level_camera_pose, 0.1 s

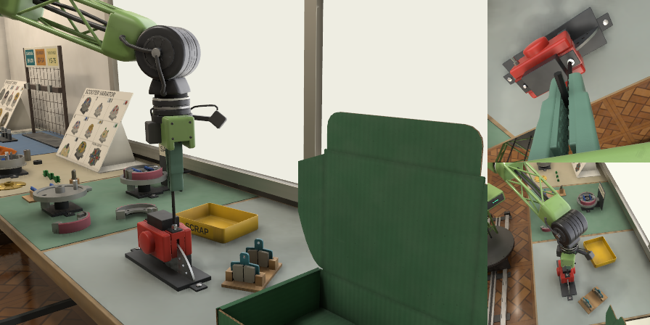R -125 240 861, 0 100 0, 38 0 -92, 4. Base. Camera 395, 0 21 98, 100 2 0
R469560465500600500538500408004 B500500500

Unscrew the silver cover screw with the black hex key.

R469561465500600500544500410000
